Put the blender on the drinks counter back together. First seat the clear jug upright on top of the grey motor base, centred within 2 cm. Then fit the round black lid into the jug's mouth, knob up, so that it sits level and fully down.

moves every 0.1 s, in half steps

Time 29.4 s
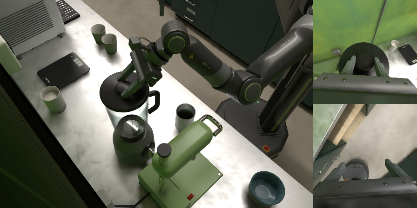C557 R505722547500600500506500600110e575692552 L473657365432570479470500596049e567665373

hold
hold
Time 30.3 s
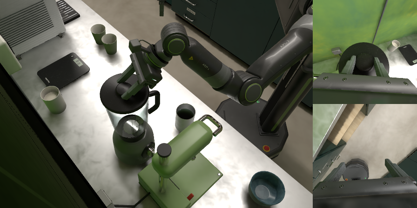C557 R505722547500600500506500600110e575692552 L472658365432570479470500595049e567665373

hold
L505506503
L507514504
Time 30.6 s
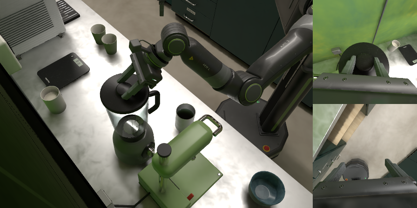C557 R505722547500600500506500600110e575692552 L473658365432570479470500595049e567665373

L505520503
L504522503
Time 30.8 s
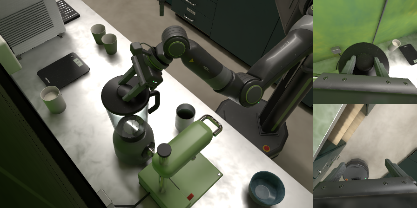C557 R505722547500600500506500600110e575692552 L473661365432570479470500595049e568667373

L504524503
L504522503
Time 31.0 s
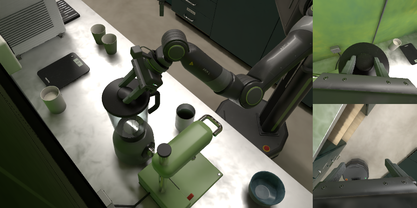C557 R505722547500600500506500600110e575692552 L473664365432570479470500595049e569669373

L504514503
L505512503
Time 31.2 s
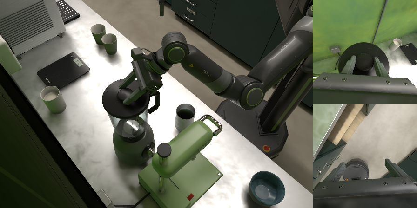C557 R505722547500600500506500600110e575692552 L473665365431569478470500595049e570670373

hold
hold
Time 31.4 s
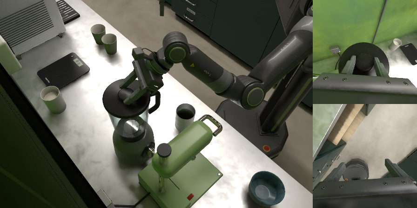C557 R506722547500600500506500600110e575692552 L473665366431569478470500595049e570670373

hold
L502508500
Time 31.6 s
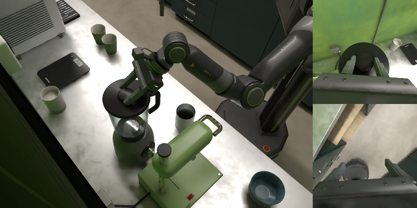C557 R506722547500600500506500600110e574692552 L473665366431569478470500595049e570670373

L502504500500500498525
L502502500
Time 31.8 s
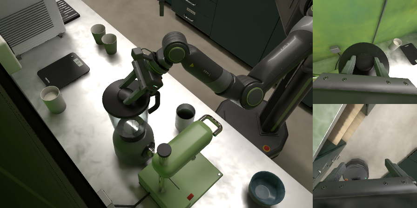C557 R505722547500600500506500600110e574692552 L473665365431569478470500595049e570670373

hold
hold
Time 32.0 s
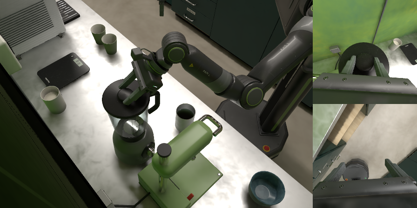C557 R505722547500600500506500600110e574692552 L473665365431570478470500595049e570670373

hold
hold
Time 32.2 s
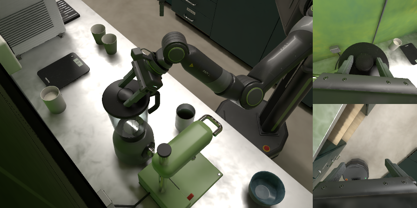C557 R505722547500600500506500600110e575692552 L473665365432570478470500595071e570670373

hold
hold
L506498501
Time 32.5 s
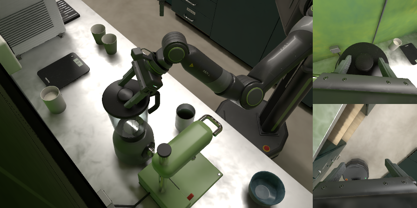C557 R505722547500600500506500600110e575692552 L473665365431570478470500595074e570670373

L515480505
L531458510
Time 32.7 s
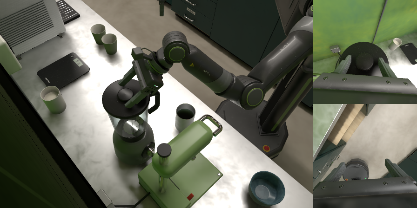C557 R505722547500600500506500600110e575692552 L474664366432570478470500595074e570670373

L553440519
L575436525
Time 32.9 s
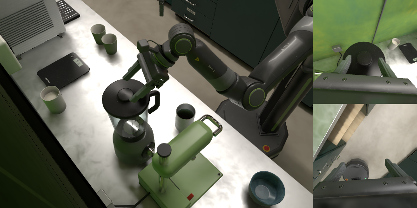C557 R505722547500600500506500600110e575692552 L479658367432570478470500595074e571668370

L586444527
L586456529
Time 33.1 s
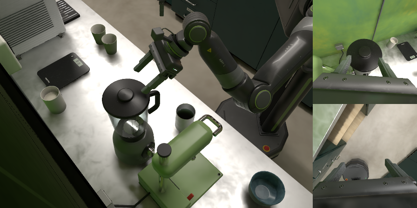C557 R505722547500600500506500600110e575692552 L488651370431569478470500595074e574666366

L569468524
L547480518
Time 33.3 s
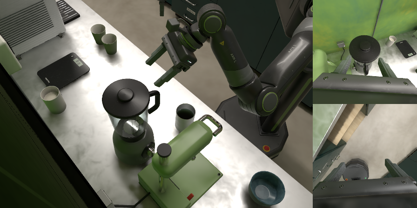C557 R506722547500600500506500600110e575692552 L496647373431569478470500595074e576664362

L526492511
hold
